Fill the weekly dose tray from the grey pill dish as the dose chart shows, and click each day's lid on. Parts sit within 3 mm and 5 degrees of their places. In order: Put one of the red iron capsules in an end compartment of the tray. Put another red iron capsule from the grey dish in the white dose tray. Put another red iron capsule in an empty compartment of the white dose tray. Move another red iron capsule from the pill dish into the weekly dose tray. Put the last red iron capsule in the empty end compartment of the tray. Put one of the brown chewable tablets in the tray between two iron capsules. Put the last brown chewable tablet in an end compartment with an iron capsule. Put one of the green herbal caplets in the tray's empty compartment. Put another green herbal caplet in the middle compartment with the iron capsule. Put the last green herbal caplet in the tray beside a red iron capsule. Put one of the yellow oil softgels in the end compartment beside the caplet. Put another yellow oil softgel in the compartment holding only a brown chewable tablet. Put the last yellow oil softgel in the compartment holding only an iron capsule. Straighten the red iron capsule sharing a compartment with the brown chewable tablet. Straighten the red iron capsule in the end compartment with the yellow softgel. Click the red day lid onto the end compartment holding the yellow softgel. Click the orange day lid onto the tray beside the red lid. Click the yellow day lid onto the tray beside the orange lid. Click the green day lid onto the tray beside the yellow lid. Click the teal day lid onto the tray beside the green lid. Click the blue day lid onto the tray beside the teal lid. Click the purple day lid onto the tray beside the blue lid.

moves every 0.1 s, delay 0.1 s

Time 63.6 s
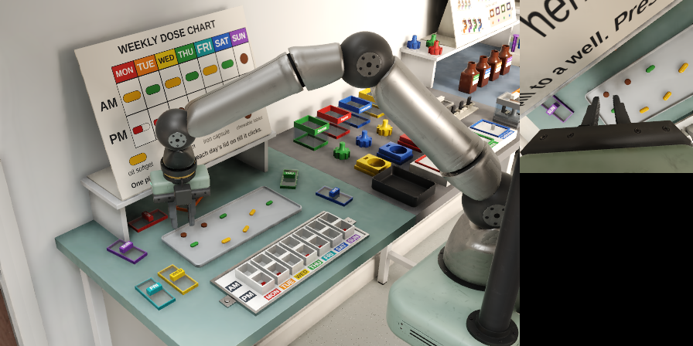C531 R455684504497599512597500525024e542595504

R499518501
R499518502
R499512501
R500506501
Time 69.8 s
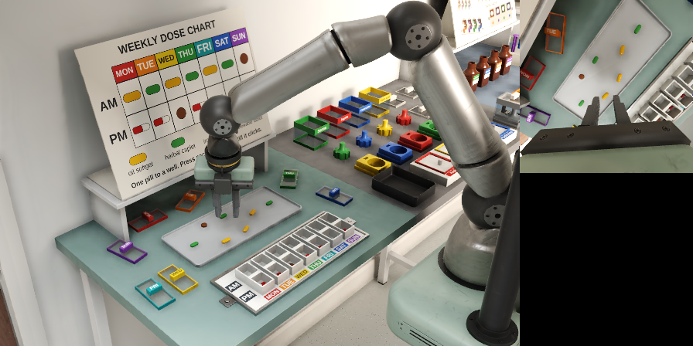C531 R473677506500599512600499507024e556583502

R470515524500482501500
R484515513500490501500
R494513505
R499508500
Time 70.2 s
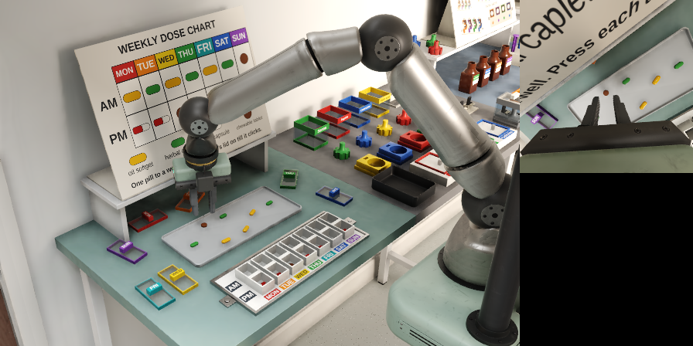C531 R465683513497599511597500525024e550589506

hold
R501500500
hold
R500502500
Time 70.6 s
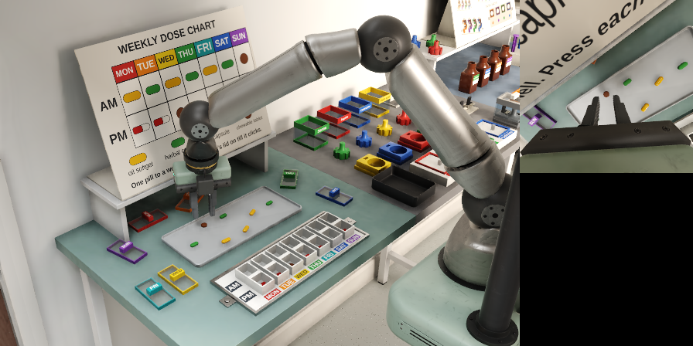C531 R465684513497599511597500524024e550589506

R499510501
R499517502e493506505
R499517502
R500511501
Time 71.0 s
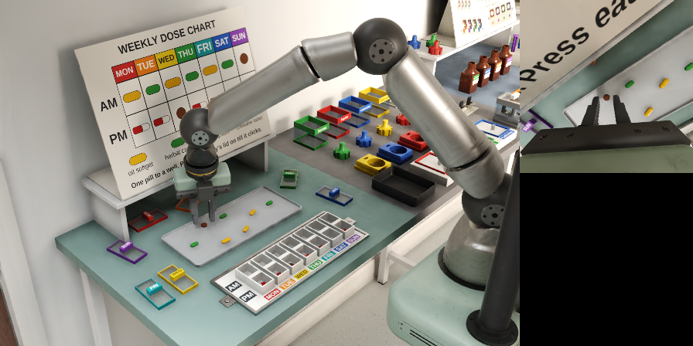C531 R464689514497599511597500524024e547591508

R500506500
R500503500
hold
hold
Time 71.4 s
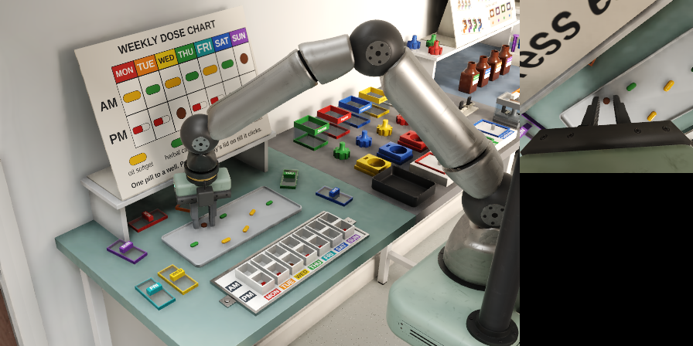C531 R464691514497599511597500524024e547591508

R500500500500500500497
hold
R500500500500500500497
hold
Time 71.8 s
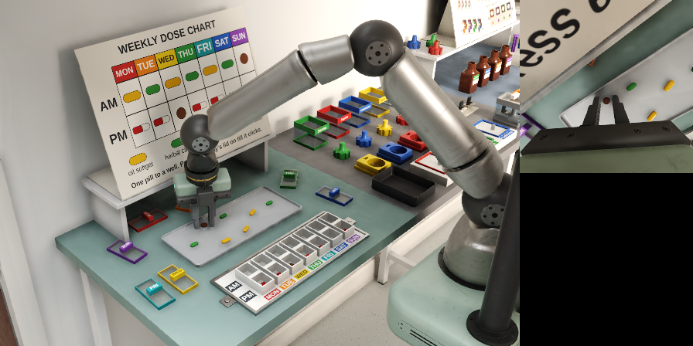C531 R464691514497599511597500524018e547591508

R500500500500500500497
hold
R500500500500500500497
hold
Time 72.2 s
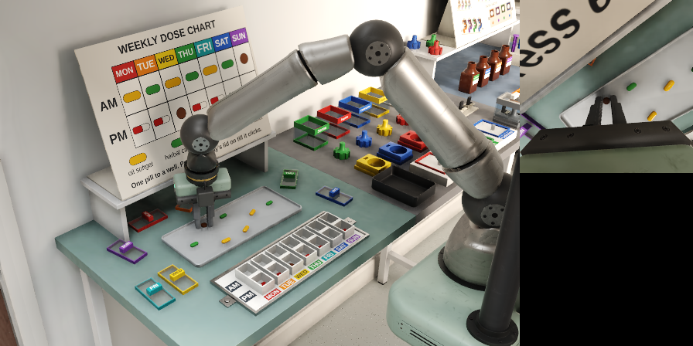C531 R464691514497599511597500524013e547591508

R500500500500500500497
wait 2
R500492500500500500496
R502485500500501500509
R513480500500505500500
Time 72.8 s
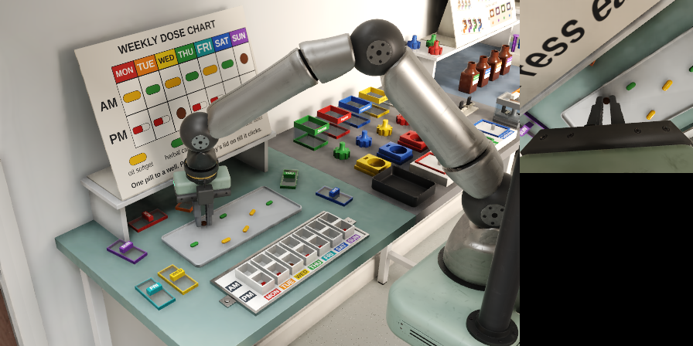C531 R465688514497599512597501524012e548590507

R526479500500511499500
R542480500500518499500
R554485499500524500500
R560489499501527500500
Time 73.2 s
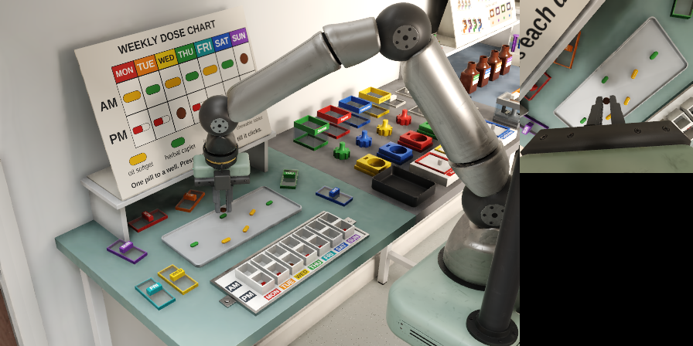C531 R478681514499599512600500503012e557583505

R560492500500529499500
R560495500500530499500
R562496500500531499500
R562499500500529499500
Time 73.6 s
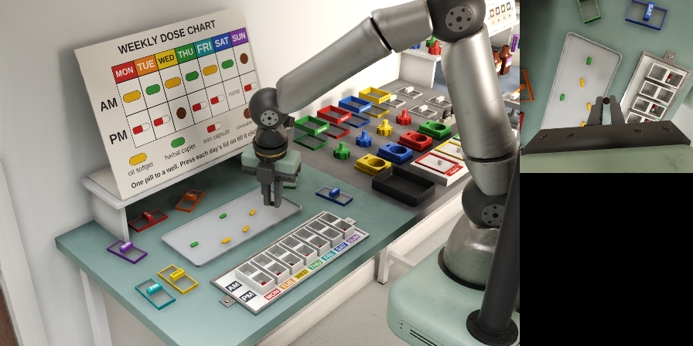C531 R508677513505599511589501455012e582571498

R559503500500526499500
R550508500500521500500
R537513500500514500500
R520515500500507499500
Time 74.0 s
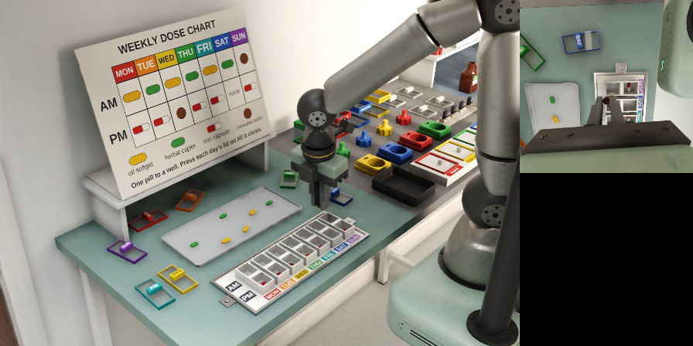C531 R530681513508599509571501430012e597568495

R506513500
R500508500
R500502500
hold
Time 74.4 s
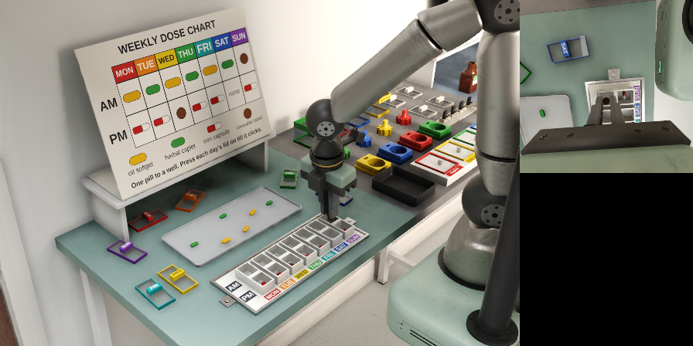C531 R532684513509599509570500428012e595569495

hold
R500502500
R499504500
R499505501
R500504500
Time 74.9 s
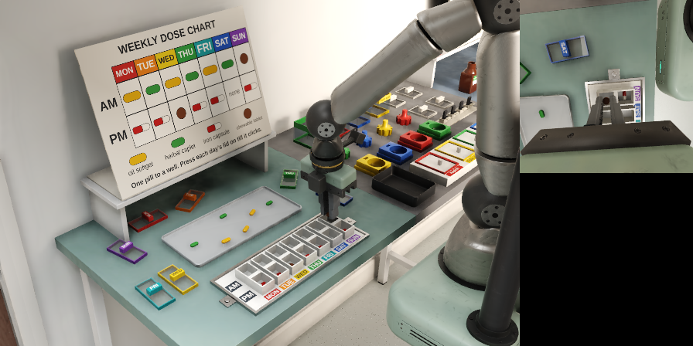C531 R532685513509599509570500428012e595569495

R501503500
R500501500
hold
hold
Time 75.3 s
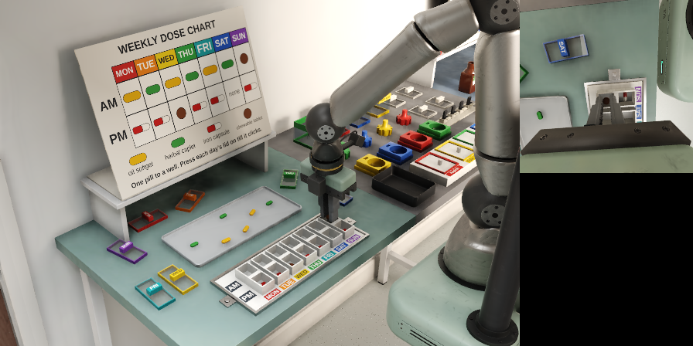C531 R532686513509599509570500428012e594569496

R500500500500500500510
R500500500500500500505
hold
hold
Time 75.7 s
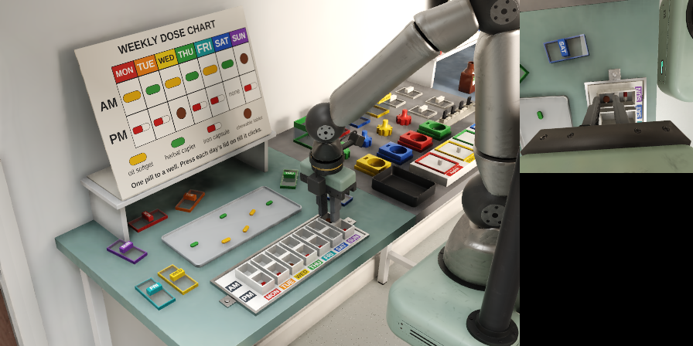C531 R532686513509599509570500428017e594569496

hold
hold
R500494500
R499488501
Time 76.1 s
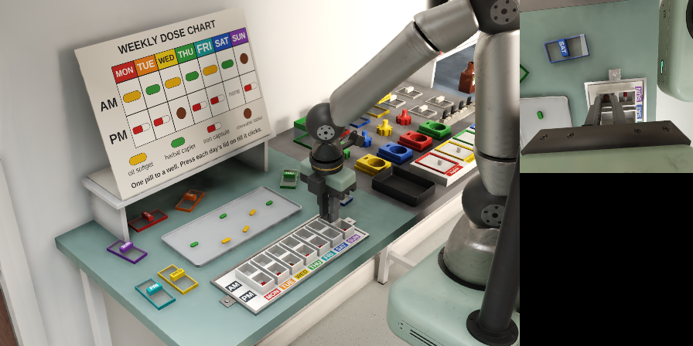C531 R532685513509599509570500428017e594569495

R491482507499500501500
R479480514498499502503
R466483522497497503500
R457489529496496503500
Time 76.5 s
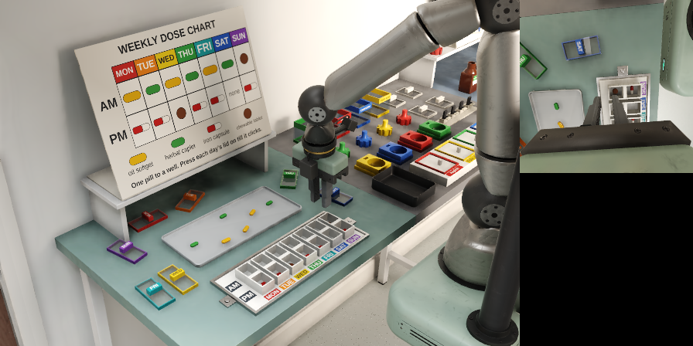C531 R525678517507600507571500429020e595569496

R452497533496496503500
R454503532496496504500
R461510526497497504500
R472515519
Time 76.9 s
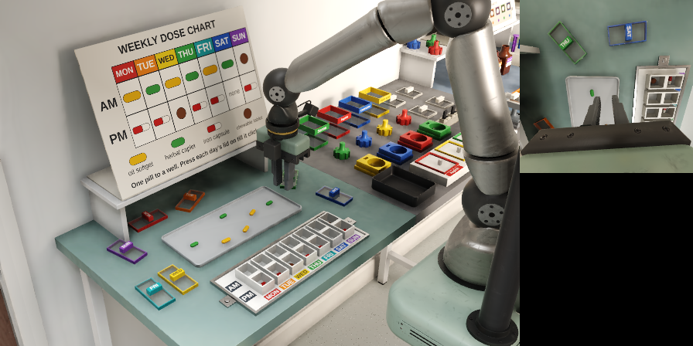C531 R504678532501600501575499434020e577574505

R485516510499499501500
R496514503
R500508500
hold
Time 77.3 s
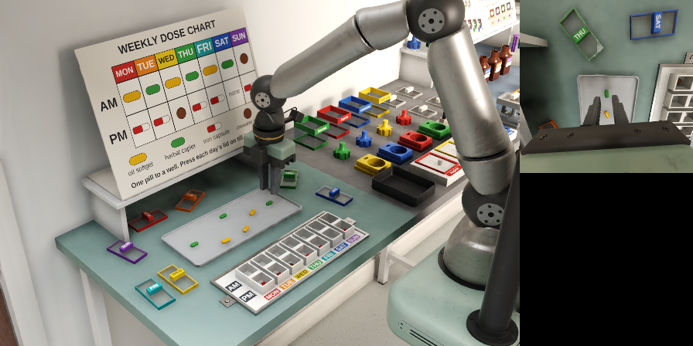C531 R500684535500600499576499434020e571576508

hold
hold
R500510499
R500518500500501500500
R500518500
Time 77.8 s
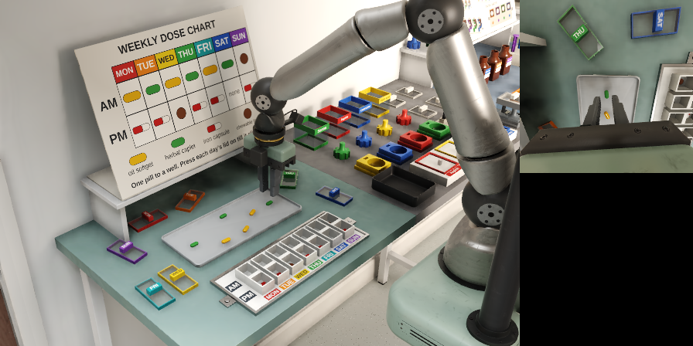C531 R500687535500600500575500434020e569577509

R500511500
R500506500
R500503500
hold
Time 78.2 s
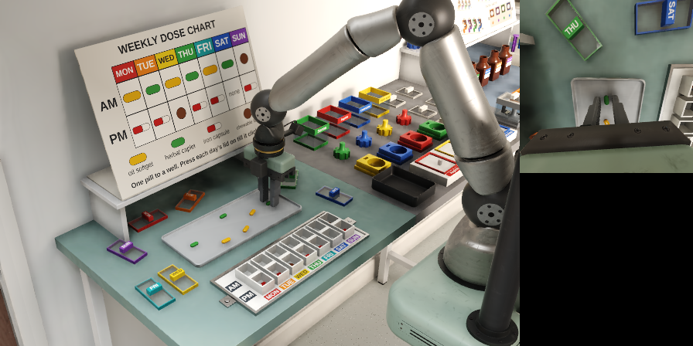C531 R500691535500600500575499434020e568578509

hold
R500500500500500500488
hold
hold
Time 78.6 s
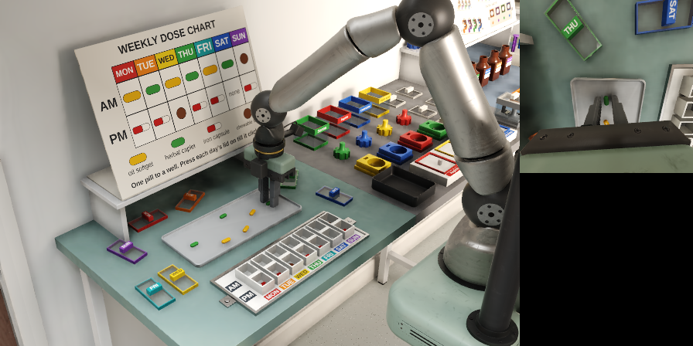C531 R500691535500600500575500434008e567578509

R500500500500500500497
hold
hold
R500492500
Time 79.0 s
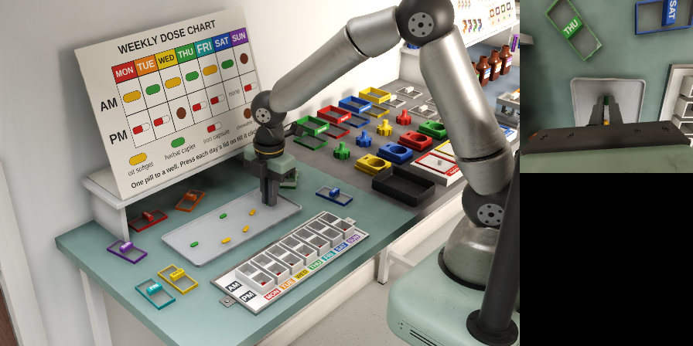C531 R500691535500600500575499434008e567578509

R501485499
R507478492
R514476483500501500500
R525478471500503500500
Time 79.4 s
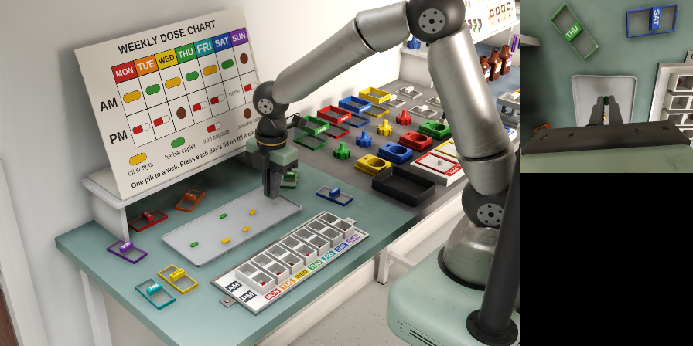C531 R502684532500600500575500434008e571576507

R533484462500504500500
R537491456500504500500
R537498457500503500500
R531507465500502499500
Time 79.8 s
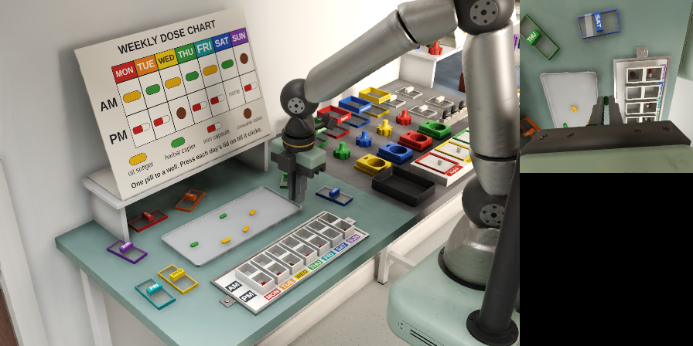C531 R516678515499600500571500430008e588570499

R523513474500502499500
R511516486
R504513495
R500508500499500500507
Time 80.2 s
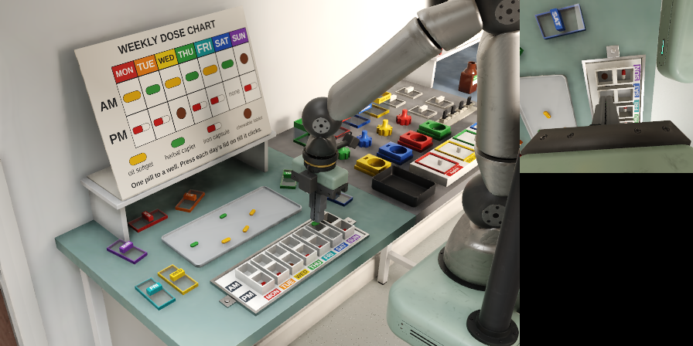C531 R524684506500600500570500428001e595569495

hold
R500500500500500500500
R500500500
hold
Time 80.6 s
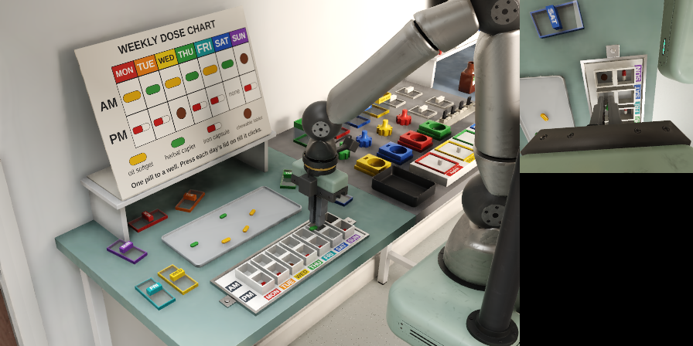C531 R524685506500600500570500428006e594569495

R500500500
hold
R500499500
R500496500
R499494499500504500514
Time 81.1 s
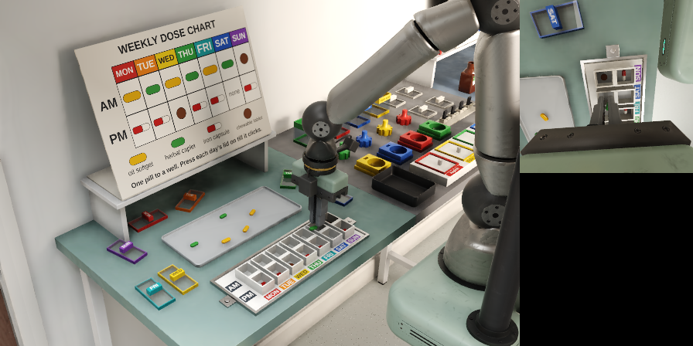C531 R525685506500600500570500428006e594569495

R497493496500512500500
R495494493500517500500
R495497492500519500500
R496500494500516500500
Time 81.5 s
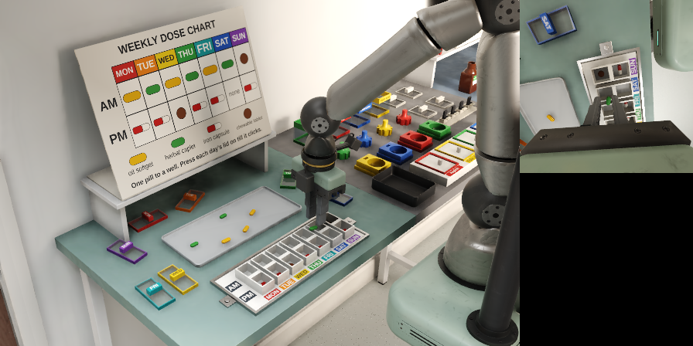C531 R523682504500600500555500416020e595569495

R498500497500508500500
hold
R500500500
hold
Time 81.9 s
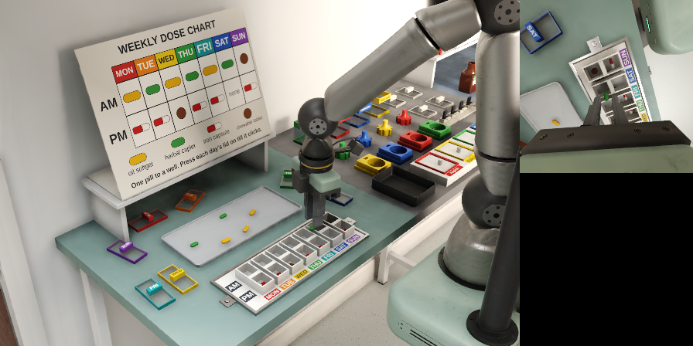C531 R522682503500600500545500411020e594569495

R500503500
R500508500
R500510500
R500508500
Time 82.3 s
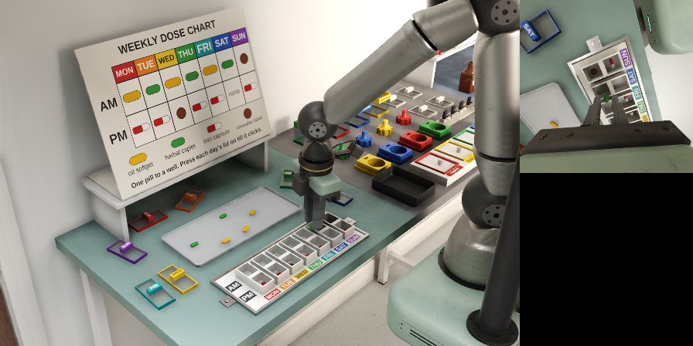C531 R522684503500600500545500411020e593569495

R500505500
R500503500
hold
hold
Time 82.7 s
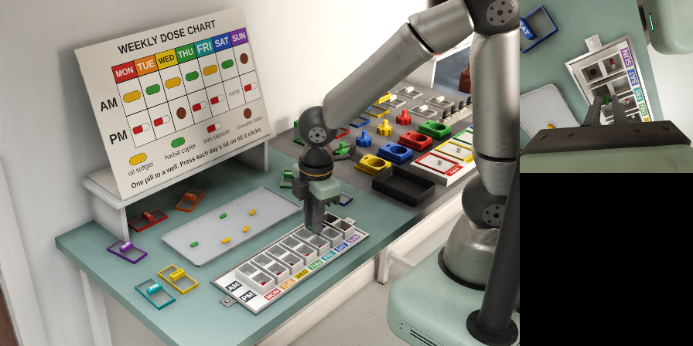C531 R522686502500600500545500411020e591569495

R500501501500500500488
hold
R500500500
hold
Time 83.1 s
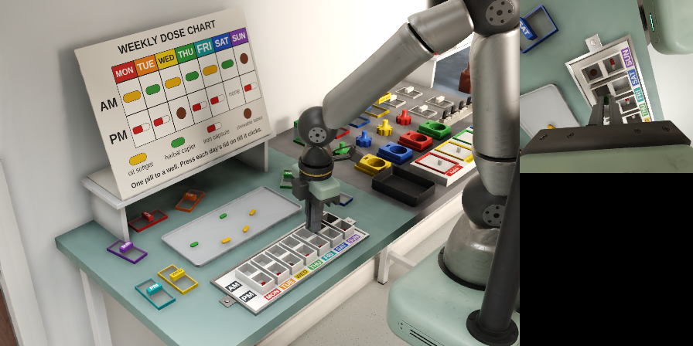C531 R522686503500600500545500411008e591569495

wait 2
R500497500
R501495501500499500500
R503496504500492500500
R504498507500483500500
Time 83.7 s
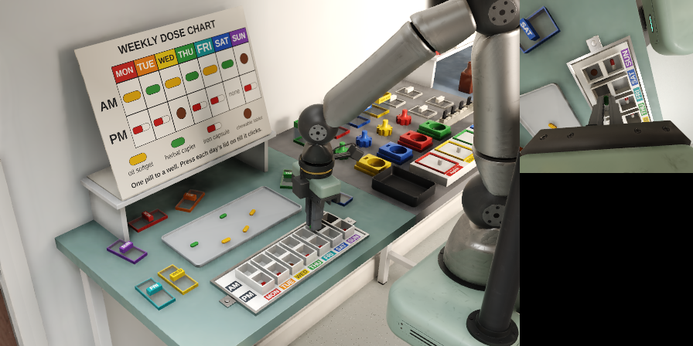C531 R523685503500600500547500412008e592569495

R505500507500480500500
R504501506500482500500
R502501504500490500500
hold
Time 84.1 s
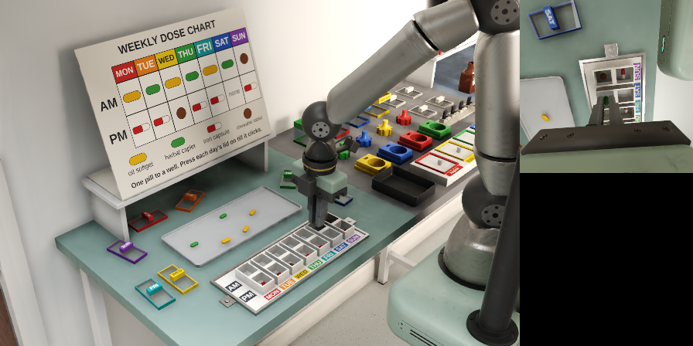C531 R524685506500600500569500428008e594569495

hold
R500500500500500500500
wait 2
R500502500
R500503500
R500506500
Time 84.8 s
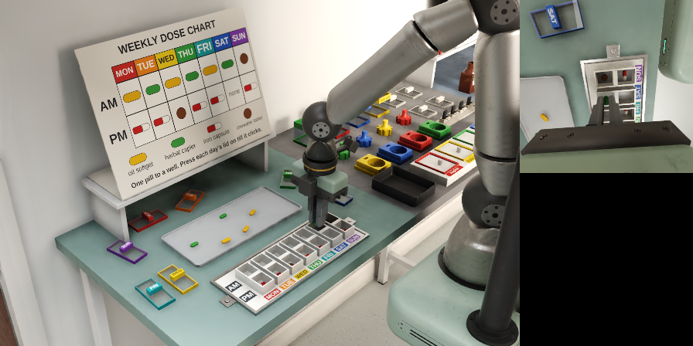C531 R524686506500600500569500428008e593569496

R500509500
R500510500
R500508500
R500505500
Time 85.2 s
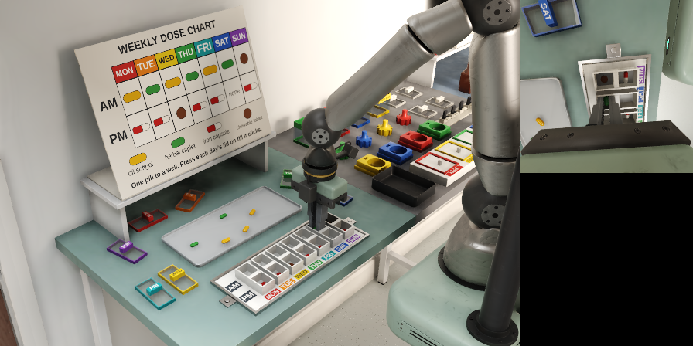C531 R524689506500600500569500428008e590569496

hold
hold
hold
R500500500500500500504
hold
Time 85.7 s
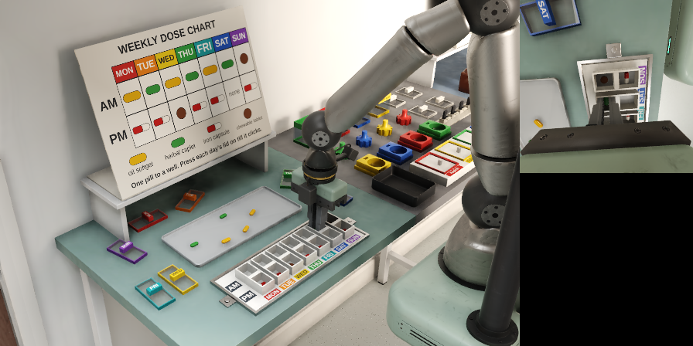C531 R525690506500600500569500428010e590569496

hold
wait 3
R500500500500500500497
hold
hold
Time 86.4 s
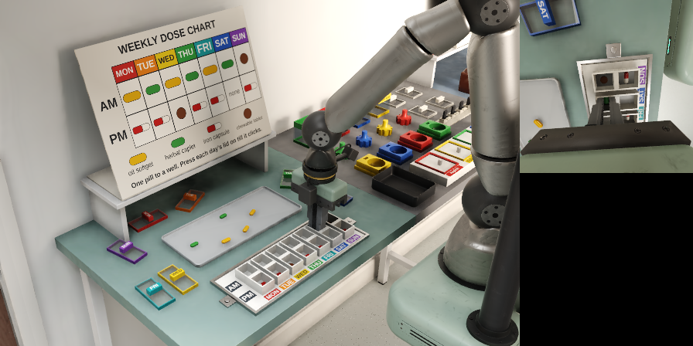C531 R524690506500600500569500428005e590569496

hold
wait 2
R500486500
R498474501
R488472504
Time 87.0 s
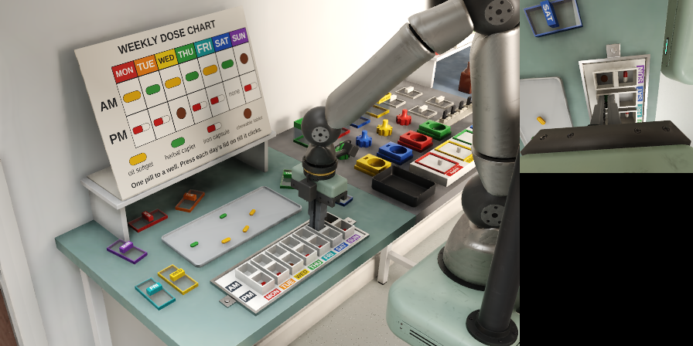C531 R524686506500600500569500428004e592569496

R474478508500499500516
R460485512501498501500
R450490515502497502500
R445495517502496502500
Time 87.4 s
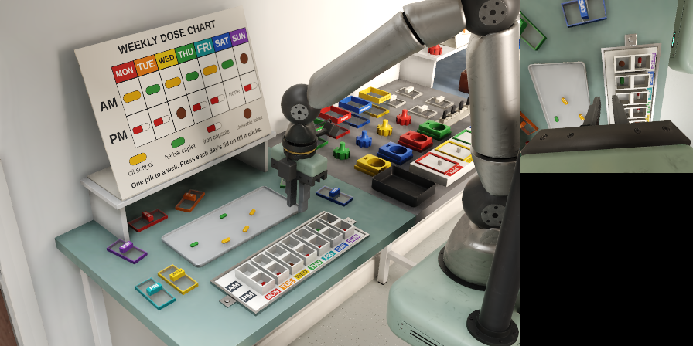C531 R511677510499600501571502429020e589570497

R444498517502497502500
R445502517502497502500
R446505516501497502500
R455511514501498502500
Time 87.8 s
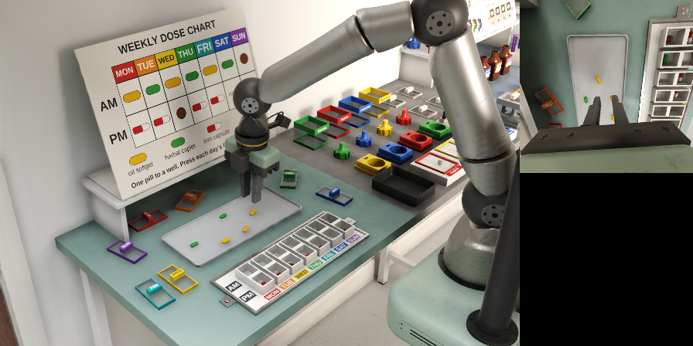C531 R484677519496600503575505434020e566578503

R467515511
R483515506501499501500
R494514502
R499508500
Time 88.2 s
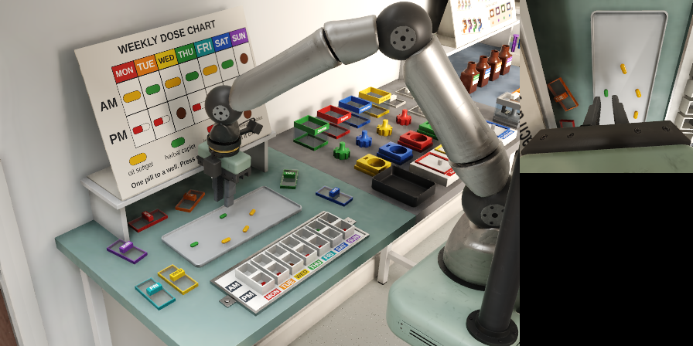C531 R475683522495600504575507435020e557583506

hold
hold
R500510500500501500500
R499519501500502500500
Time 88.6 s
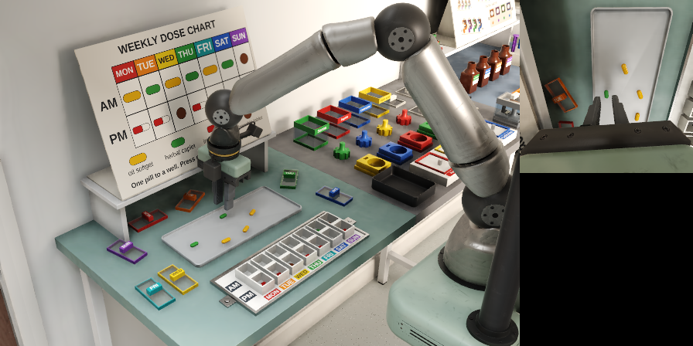C531 R475686522495600505575507434020e556584506

R499518501
R499510500
R499506500
hold
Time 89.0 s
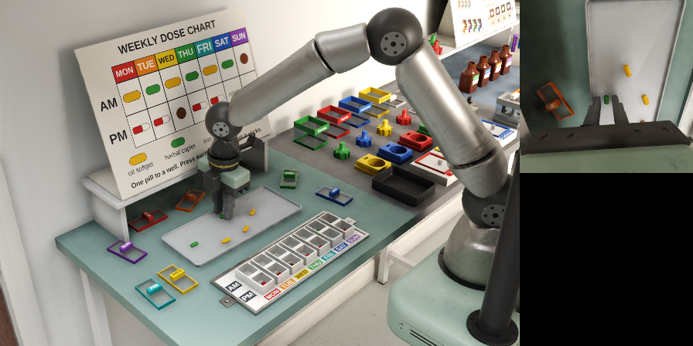C531 R474691522495600505574507433020e554586506

hold
R500500500500500500488
hold
hold
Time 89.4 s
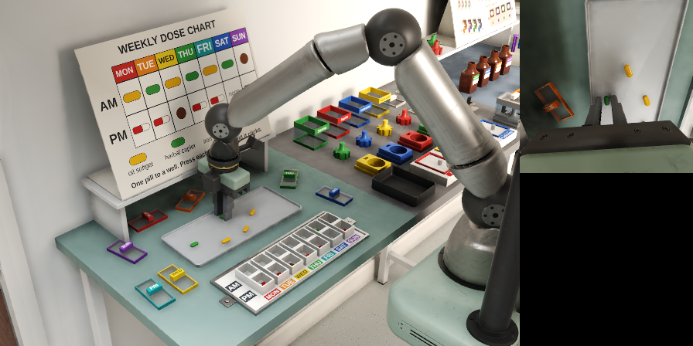C531 R474692522495600505574507433008e553586506

hold
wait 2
R500493500
R502485499500500500497
R508479493500501500507
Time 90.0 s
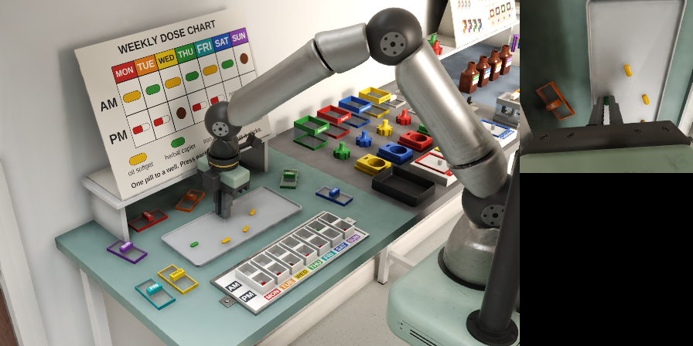C531 R475688522495600505574507433008e555585506

R516478486499501499500
R527480477499501499500
R536484470499502498500
R541489466498503498500
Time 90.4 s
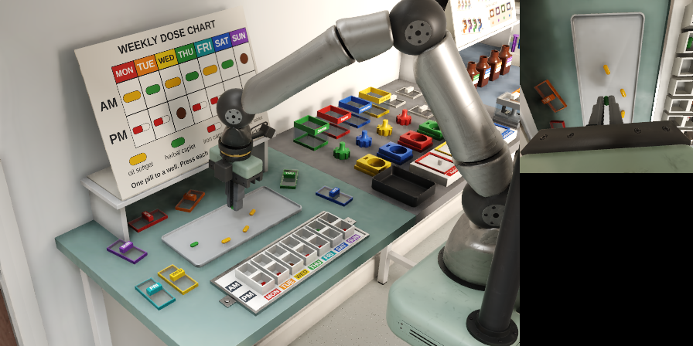C531 R483681514496600504573506432008e563580503

R541494466498503498500
R542498466498502498500
R540501467498502498500
R533508473498502498500
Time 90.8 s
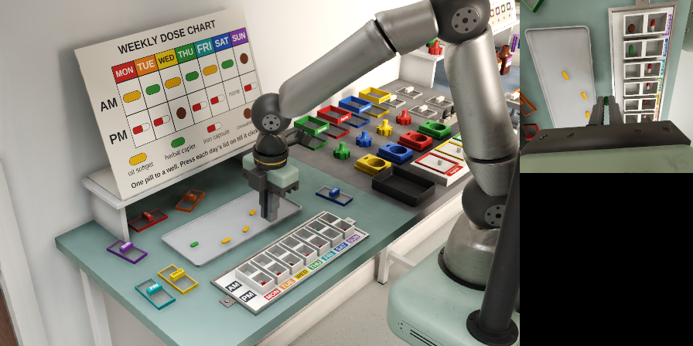C531 R504678498498600501570502429008e581572495

R524513479
R513515489
R504513497
R500508500
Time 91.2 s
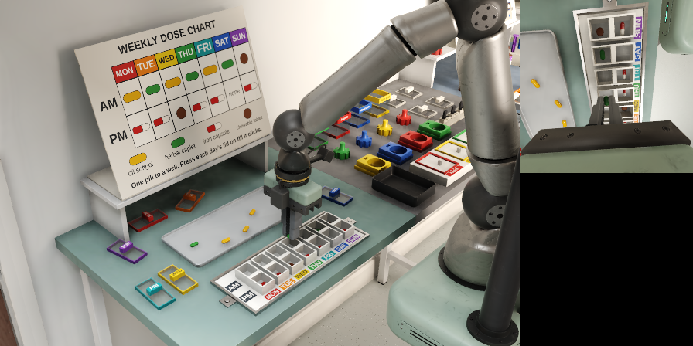C531 R510684492500600500570500428008e583571494

hold
R500500500
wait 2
R500501500
R500503500
R500507500
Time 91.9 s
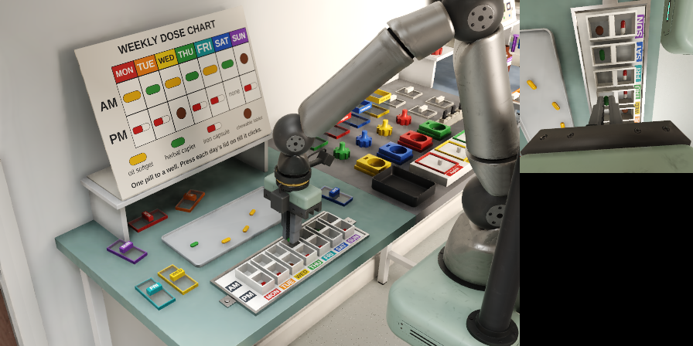C531 R510685492500600500570500428008e582571494

R500509500
R500509500
R500508500
R500505500
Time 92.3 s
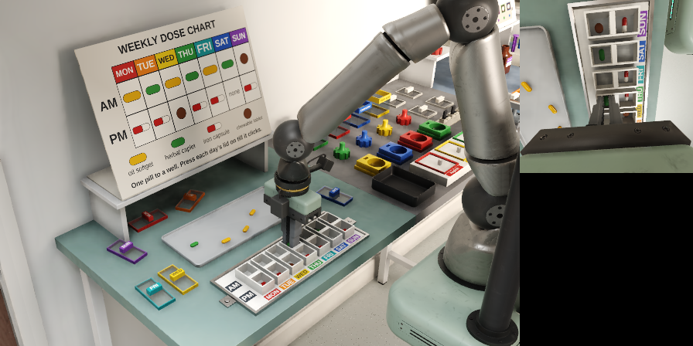C531 R510689492500600500570500428008e579572495

R500502500
hold
hold
R500500500500500499510
